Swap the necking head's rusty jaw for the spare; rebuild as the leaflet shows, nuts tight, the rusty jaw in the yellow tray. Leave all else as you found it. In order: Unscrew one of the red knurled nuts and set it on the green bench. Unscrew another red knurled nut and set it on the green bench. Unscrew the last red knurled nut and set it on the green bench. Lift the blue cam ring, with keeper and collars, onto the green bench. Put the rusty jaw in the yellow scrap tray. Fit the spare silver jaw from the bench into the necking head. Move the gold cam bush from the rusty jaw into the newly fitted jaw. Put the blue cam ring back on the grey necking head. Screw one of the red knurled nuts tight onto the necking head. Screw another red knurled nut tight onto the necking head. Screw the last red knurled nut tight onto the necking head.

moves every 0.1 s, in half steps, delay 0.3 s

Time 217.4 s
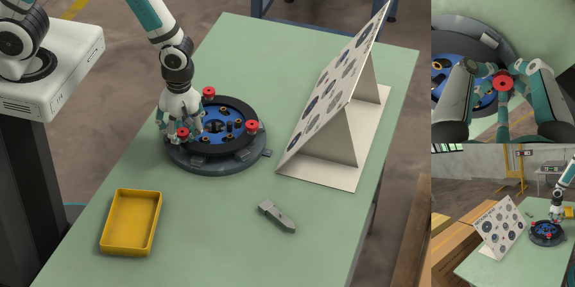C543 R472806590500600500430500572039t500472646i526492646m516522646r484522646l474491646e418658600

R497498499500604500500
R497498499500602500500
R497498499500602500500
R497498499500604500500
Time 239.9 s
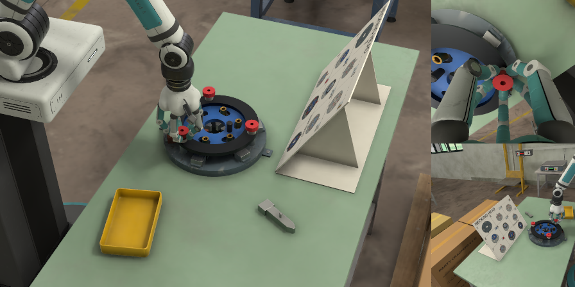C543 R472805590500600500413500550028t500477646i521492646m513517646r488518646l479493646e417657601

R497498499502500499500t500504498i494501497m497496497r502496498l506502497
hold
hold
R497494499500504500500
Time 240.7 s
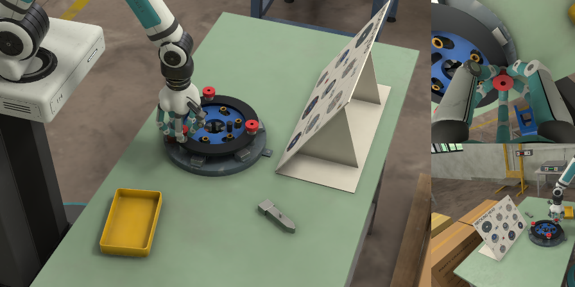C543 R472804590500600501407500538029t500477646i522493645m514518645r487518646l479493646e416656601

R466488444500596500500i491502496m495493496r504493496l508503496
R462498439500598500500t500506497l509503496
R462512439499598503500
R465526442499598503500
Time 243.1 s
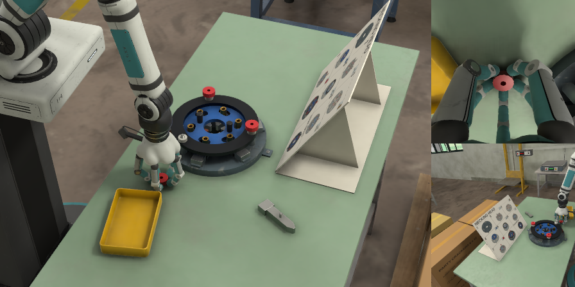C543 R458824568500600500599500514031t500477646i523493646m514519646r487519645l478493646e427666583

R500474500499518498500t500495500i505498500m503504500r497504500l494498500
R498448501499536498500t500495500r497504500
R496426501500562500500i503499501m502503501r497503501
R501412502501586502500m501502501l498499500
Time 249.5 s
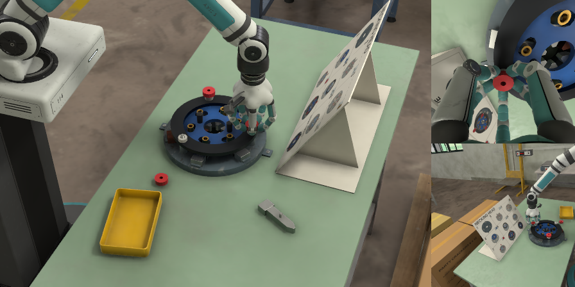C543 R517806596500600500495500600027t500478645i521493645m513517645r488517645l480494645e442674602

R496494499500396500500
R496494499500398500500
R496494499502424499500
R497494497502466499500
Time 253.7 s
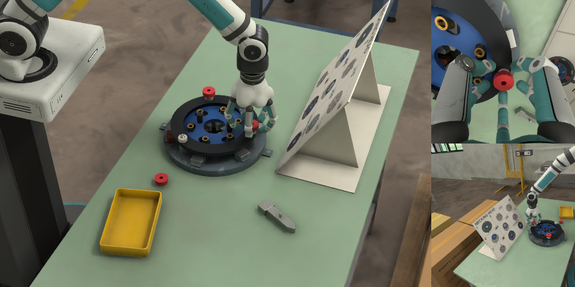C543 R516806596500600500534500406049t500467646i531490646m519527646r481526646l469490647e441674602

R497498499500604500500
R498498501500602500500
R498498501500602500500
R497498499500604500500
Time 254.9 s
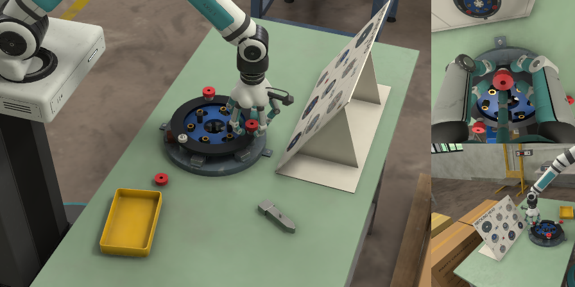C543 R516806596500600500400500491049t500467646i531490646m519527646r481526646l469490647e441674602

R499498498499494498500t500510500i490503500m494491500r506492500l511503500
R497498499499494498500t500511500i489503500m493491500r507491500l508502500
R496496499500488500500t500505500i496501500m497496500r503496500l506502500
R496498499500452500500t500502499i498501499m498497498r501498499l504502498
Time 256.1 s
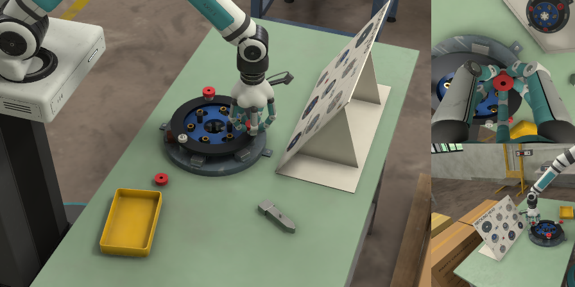C543 R516806596500600500454500411028t500478646i521493646m513518646r487517646l479494647e441674602

R497496499500398500500
R497496499500396500500
R496496499500396500500
R496496499500396500500
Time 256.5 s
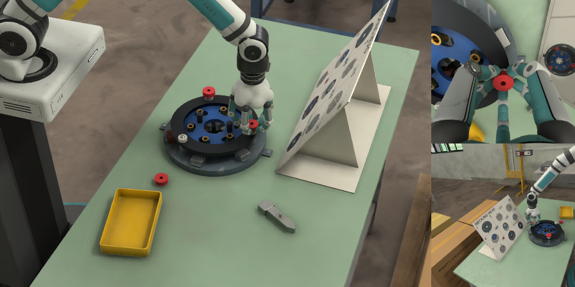C543 R516806596500600500531500405028t500478646i521493646m513518646r487517646l479494647e441674602

R497496499500396500500
R497496499500398500500
R497496499500398500500
R496496499500396500500
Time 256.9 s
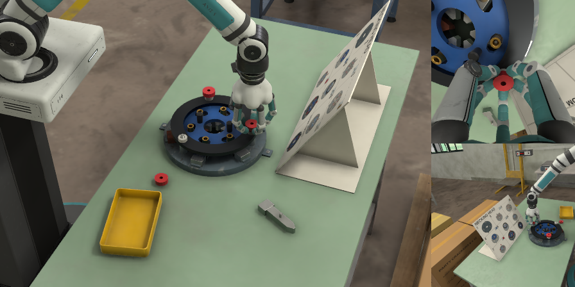C543 R516806596500600500590500456028t500478646i521493646m513518646r487518646l479494647e441674602

R496496499500396500500t500510495l516503491
R497496499500396500500
R497496499500396500500
R496496499500398500500
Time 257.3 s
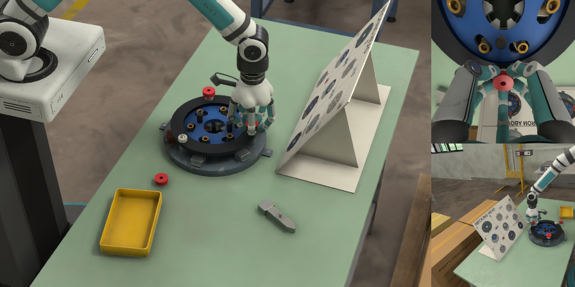C543 R516806596500600500597500523028t500478646i521493646m513518646r487518646l479494647e441674602

R496496499500398500500
R497496499500396500500
R497496499500396500500
R496496499500396500500
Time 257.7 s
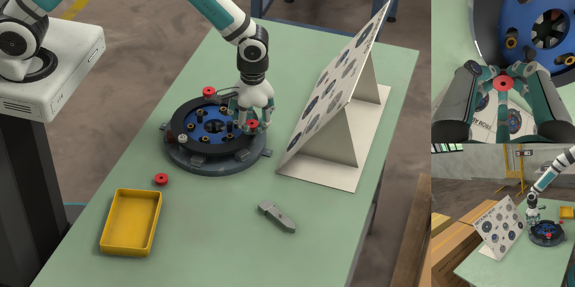C543 R516806596500600500551500586028t500478646i521494646m513518646r487517646l479493647e441674602

R496496499500396500500
R497496499500396500500
R497496499500398500500
R497496499500398500500
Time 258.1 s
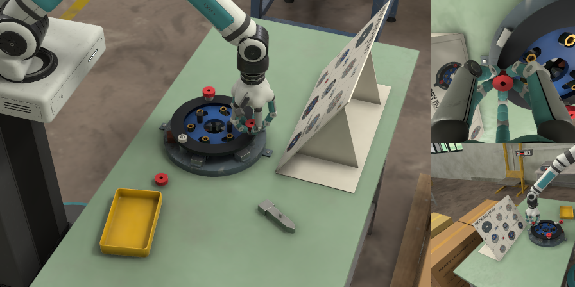C543 R516806596500600500465500594028t500478646i520493646m513518646r486517646l479493647e441674602

R496496499500424500500
R496496499500466500500
Ri487503494r510490493l516505492
hold
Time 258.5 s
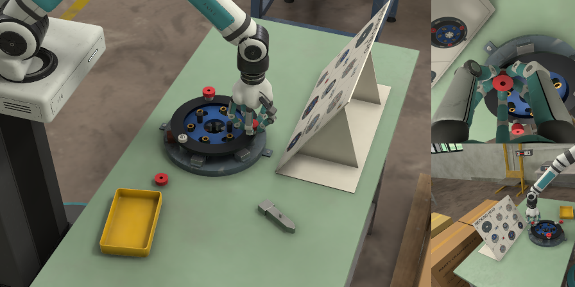C543 R516806596500600500409500541028t500478646i521493646m513518646r486517646l479493647e441674602

Rm492489493
Rt500505498i494502497m496494497r504495497l508502497
R497496499502504499500t500499500i500501500m499500500r499500500l500499500
R497496499502508499500i501500500m500501500
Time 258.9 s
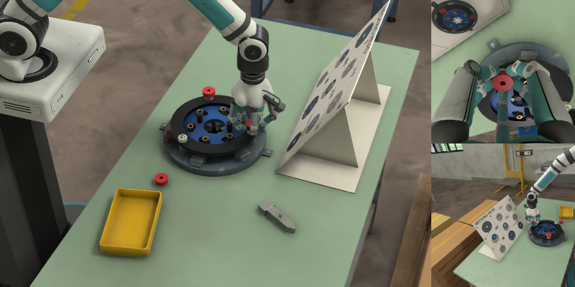C543 R516806596500600500404500527028t500478646i521493646m513518646r487517646l479493647e441674602

R497496499500508500500r499500500l499500500
R498498501500506500500t500500499i501500499m500501499r500501499l500500499
R498498501500506500500t500499499i501500499m501501499r499501499l499500499
R497496499500532500500t500497500i503499500m502503500r498503500l497499500
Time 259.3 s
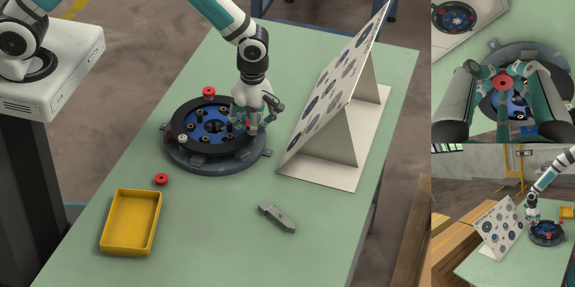C543 R516805596500600500404500528030t500476647i522492646m514518647r486518646l478493647e441674602

R497496499500572500500t500497500l497499500
R497498499500596500500t500498500i502500500m501502500
R497500499500602500500l498499500
R497498499500604500500i501500500r500501500
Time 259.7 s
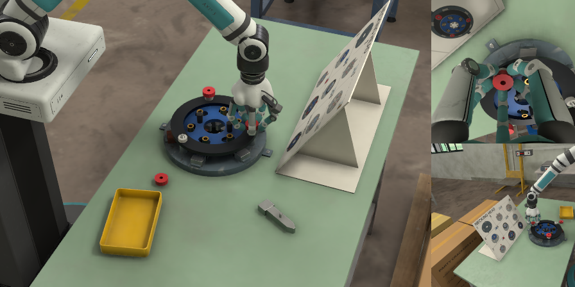C543 R516805596500600500407500536033t500475646i523492646m515520646r485519645l477492647e441674602

R497498499500604500500
R497498499500602500500r500501501
R497498499500602500500
R497498499500604500500
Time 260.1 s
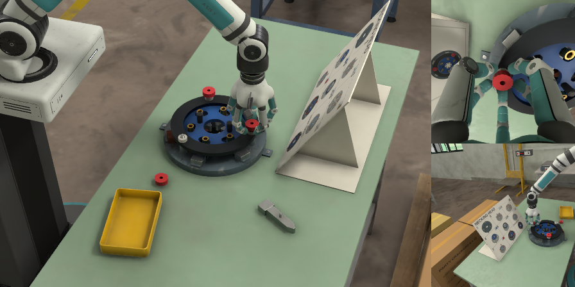C543 R516805596500600500463500593038t500472646i526492646m516522646r484521646l474491647e441674602

R497498499500604500500
R497498499500604500500
R497498499500604500500
R498498501500602500500
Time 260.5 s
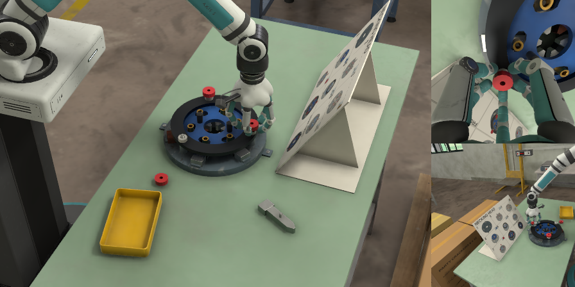C543 R516805596500600500540500592039t500472646i526491646m516522646r484522647l473491647e441674602

R498498501500602500500
R497498499502604499500
R497498499502604499500
R497496499500604500500
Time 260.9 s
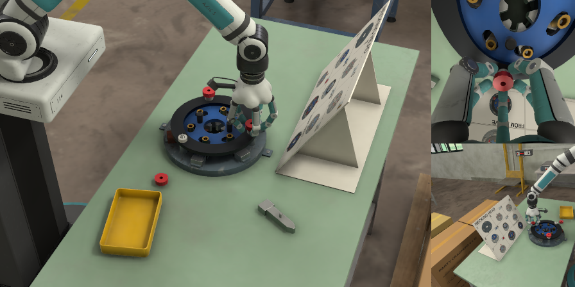C543 R516805596500600500593500536039t500472646i526491646m516522646r484522647l473491647e441674603

R497496499500602500500
R499498498500602500500
R499498498500604500500
R497498499500604500500
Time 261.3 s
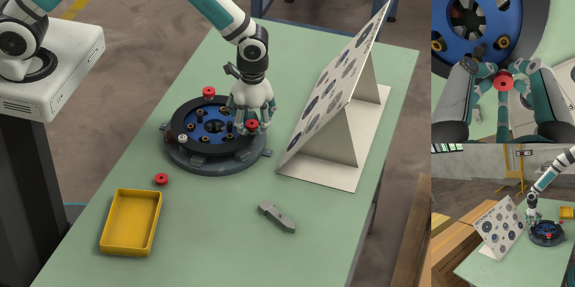C543 R516805596500600500591500458039t500472646i526491646m516522646r484522647l473491647e441674602

R496498499500604500500
R497498499500602500500
R497498499500602500500
R497498499500604500500
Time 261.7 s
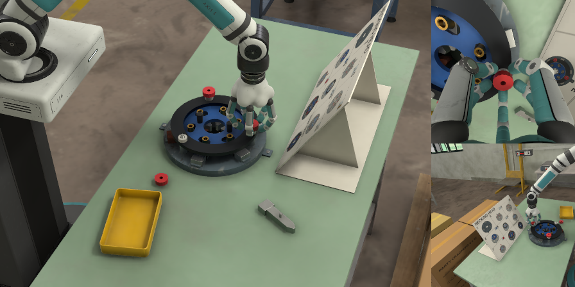C543 R516805596500600500534500406039t500472646i526491646m516522646r484522647l473491647e441674602

R497498499500604500500
R497498499499604498500
R497498499499602498500
R497498499500602500500
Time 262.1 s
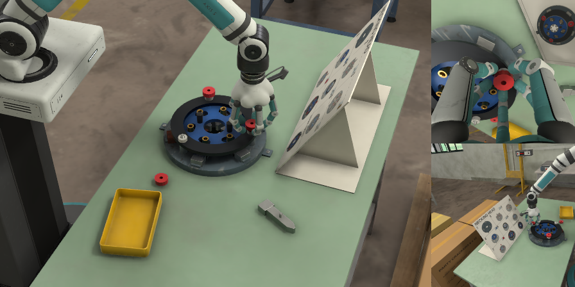C543 R516805596499600500456500410039t500472646i526491646m516522646r484522647l473491647e441674602

R497498499500590500500
R497498499500552500500
hold
hold
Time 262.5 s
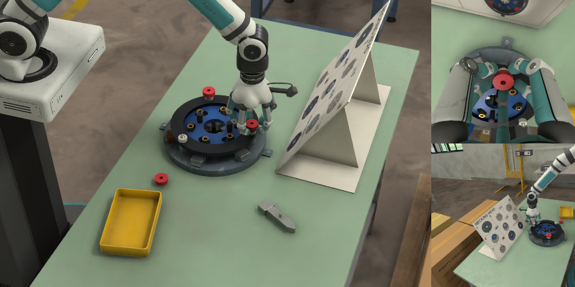C543 R516805596500600500409500459039t500472646i526491646m516522646r484522647l473491647e441674602

Rr501499500l501501500
R497498499500490500500t500503501i497501501m498497501r503496500l505502500
R497498499500454500500t500507501i494502501m496495501r504495500l508503500
R498498501500416500500t500510500i491503500m494492500r504495499l506502499
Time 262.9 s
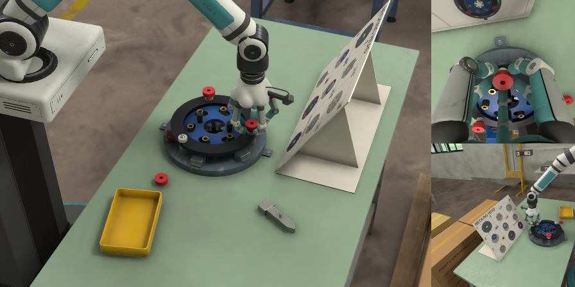C543 R516805596500600500400500491039t500472646i526491646m516522646r484522647l473491647e441674602

R498498501502400499500t500501499i494502499m497495499r504495499l506502499
R497498499502398499500t500503498i496501498m497496498r503496498l505501498
R496498499500398500500t500507496i491502495m494491494r506491495l510503495
R497498499499398498500t500512495i485504492m491487492r509487492l515505492
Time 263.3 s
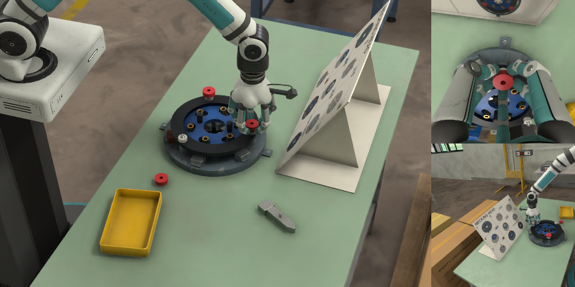C543 R516805596500600500406500467031t500476647i523492647m514519647r486519647l478493647e441674602

R497498499500398500500t500513494i483505491m490486491r510487491l516506491
R497496499500398500500
R498496501500398500500
R497496499502398499500m490486491
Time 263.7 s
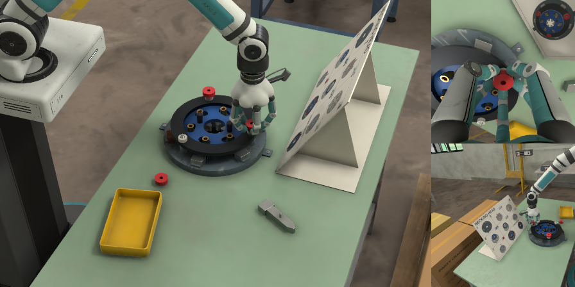C543 R516805596500600500457500410029t500477647i522493647m513518647r487518647l479493647e441674602

R497496499502398499500
R497496499500398500500
R498496501500396500500
R496496501500396500500
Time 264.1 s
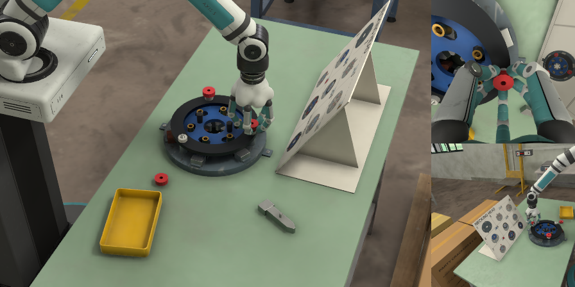C543 R516805596500600500542500409028t500478647i521494647m513518647r487517647l480494647e441674602

R496496499500398500500
R496496499500398500500
R496496499500398500500
R496496499500398500500
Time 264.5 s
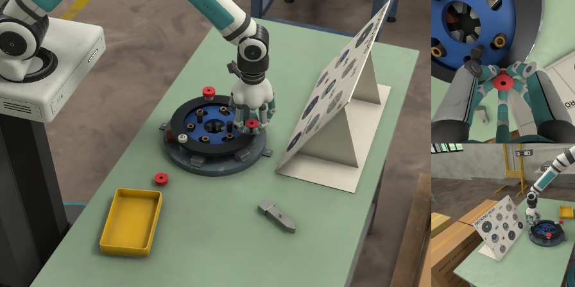C543 R516805596500600500594500467028t500478647i521494647m513518647r487517647l480494647e441674602

R496496501500398500500
R496496501500398500500i484503492r511487492
R496496499500398500500
R496496499500398500500
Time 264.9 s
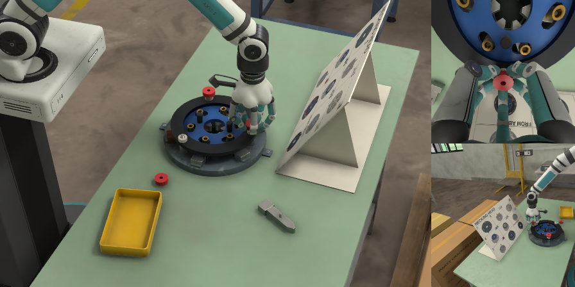C543 R516805596500600500590500543028t500478647i521494647m513518647r487517647l480494647e441674602

R496496499500398500500
R496496499500398500500
R496496499500398500500
R496496499500398500500
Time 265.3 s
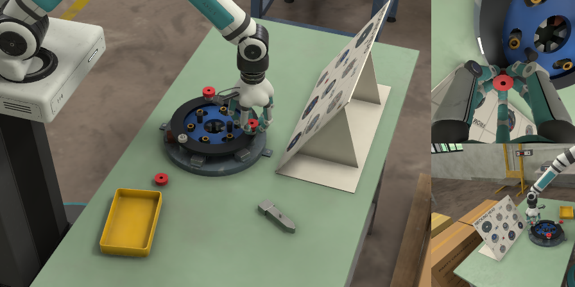C543 R516805596500600500534500594028t500478647i521494647m512518647r487517647l479494647e441674602

R496496499500398500500
R496496499500398500500
R496496499500398500500
R496496499500404500500r512488492
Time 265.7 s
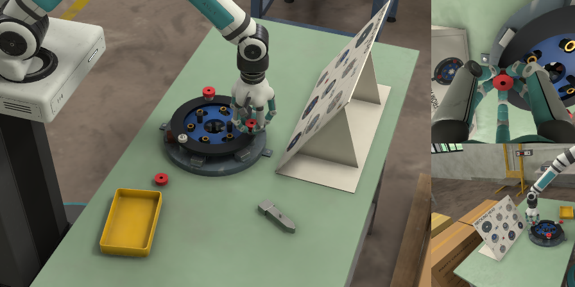C543 R516805596500600500457500590028t500478647i521493647m513518647r487517647l479493647e441674602

R497496499500440500500
hold
hold
hold
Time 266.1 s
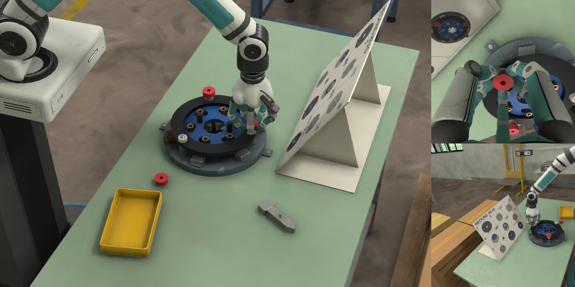C543 R516805596500600500410500543028t500478647i521493647m513518647r487517647l480493647e441674602

Rt500506497i492502496m494493496r506494496l508502496
R496496499500502500500t500499500i499500500m499500500r500499500l501500500
R496496499500504500500i501500500m500501500r500501500l499500500
Rm500501500r500501500
R497498499502504499500t500500499i501500499m500501499r500501499l499500499
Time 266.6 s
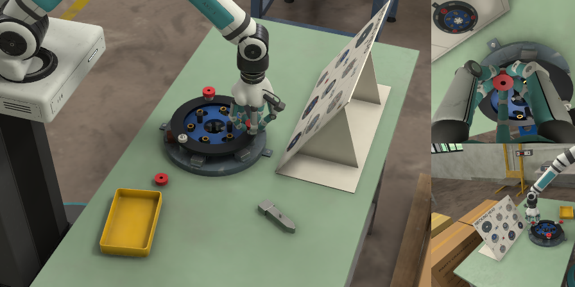C543 R516805596500600500404500527028t500477647i521493647m513518647r487518647l479494647e441674602

R497498499502510499500t500499499m501501499r499501499
R497498499500546500500t500496499i505499499m503504499r497504499l495498499
R497498499500584500500t500495500i504499500r497504500
R497498499500600500500t500498500m502503500l497499500
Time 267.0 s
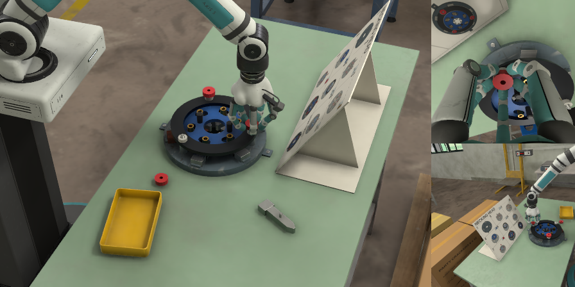C543 R516805596500600500405500530032t500475647i523492647m514519647r486519647l478493647e441674602

R497498499500602500500i501500500
R499498498500602500500
R499498498500602500500
R497498499500604500500
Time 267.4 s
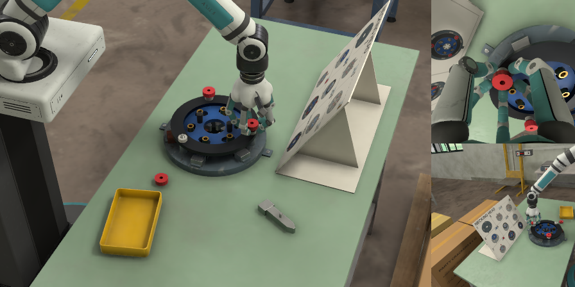C543 R516805596500600500433500574040t500471647i527491647m517523646r484522646l473491646e441674602

R498498501500604500500
R498496501500602500500
R497498499500602500500
R497498499500602500500
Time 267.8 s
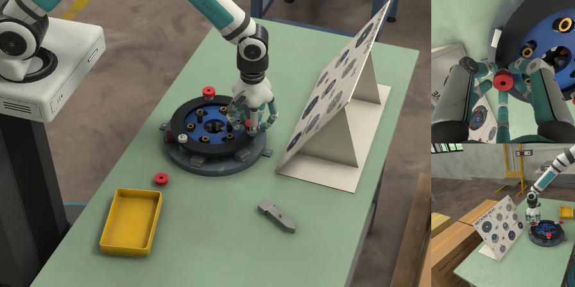C543 R516805596500600500506500600040t500472646i527491646m517523646r484523646l473491646e441674602

R497498499502604499500
R497498499502604499500
R497498499500602500500
R497498499500602500500
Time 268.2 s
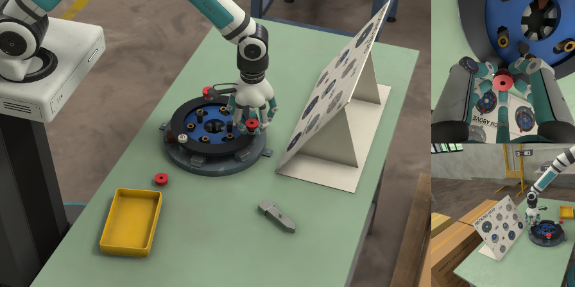C543 R516805596500600500575500566040t500472646i527491646m517523646r484523646l473491646e441674603

R497498499500602500500
R497498499500604500500
R497498499500604500500
R497498499502602499500
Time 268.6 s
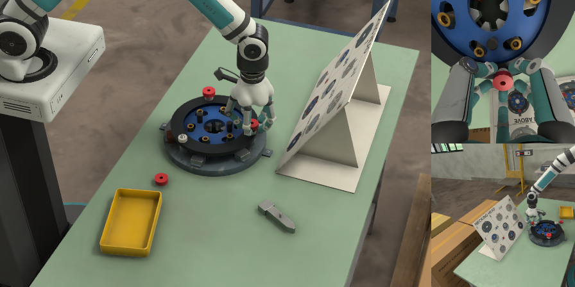C543 R516805596500600500600500493040t500472646i527491646m517523646r484523646l473491646e441674602

R497498499502602499500
R497498499500602500500
R497498499500602500500
R497498499500604500500
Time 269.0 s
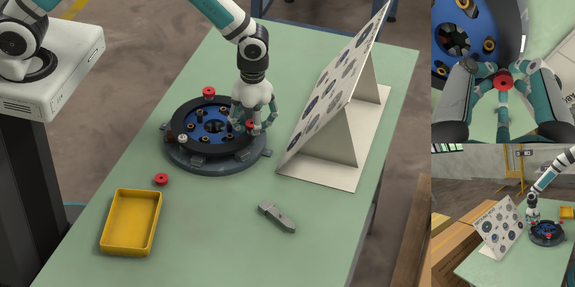C543 R516805596500600500565500424040t500472646i527491646m517523646r484523646l473491646e441674602

R497496499500604500500
R497498499500602500500
R497498499500602500500
R497498499500602500500
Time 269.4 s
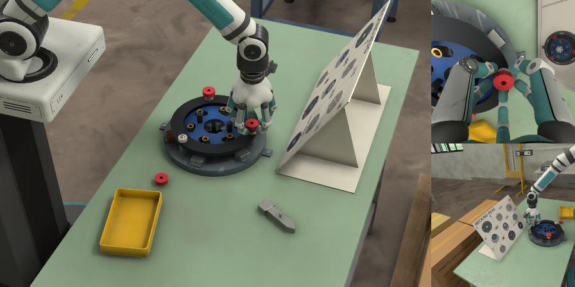C543 R516805596500600500491500400040t500472646i527491646m517523646r484523646l473491646e441674602

R497498499500604500500
R497498499500604500500
R497498499500574500500
R498498501500532500500
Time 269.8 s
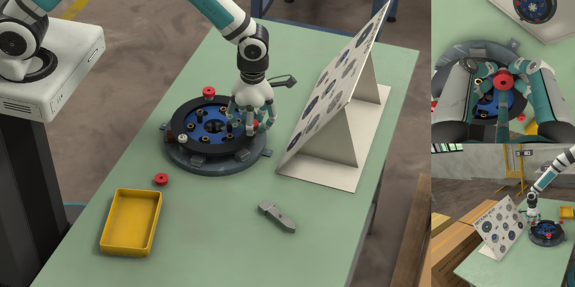C543 R516805596500600500423500436040t500472646i527491646m517523646r484523646l473491646e441674602

hold
R497498499
hold
Rt500503500i497501500m498498500r502497500l503501500
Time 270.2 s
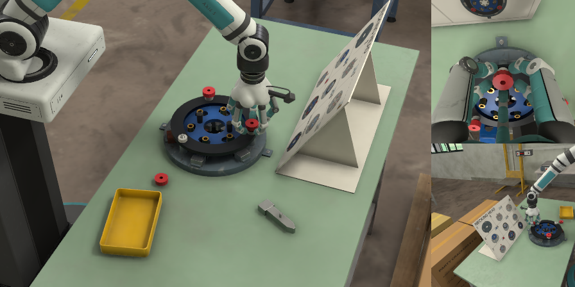C543 R516805596500600500401500485040t500472646i527491646m517523646r484523646l473491646e441674602

R497498499499498498500t500505500i495501500m497497500r503496500l504501500
R497498499499470498500m497496500l504501500
R497496499500428500500t500505500i495502500m497496500r503496500l505501500
R497496499500404500500t500501500i499501500m499498500r501499500l502501500
R498498501500398500500t500503498i495501497m498497498r503496498l504501498
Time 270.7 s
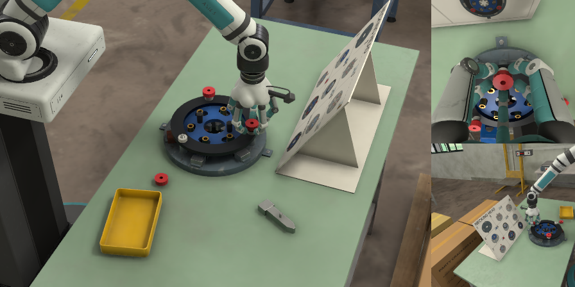C543 R516805596500600500401500484036t500474646i525492647m516522646r485521647l475492646e441674602

R497498499500396500500t500506497i490502495m495493496r505492495l508503496
R497498499500396500500t500507496i489502494m494492495r506491494l509503495
R497498499500398500500m495493496r506492495
R498496501500396500500
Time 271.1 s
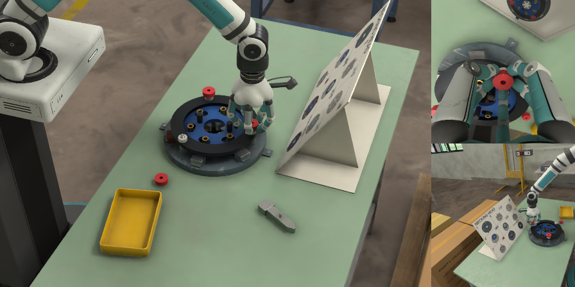C543 R516805596500600500431500427031t500476647i523493647m514519647r487519647l478493647e441674602

R498496501500396500500
R497496499502396499500l507503496
R496496499502396499500
R496496501500398500500
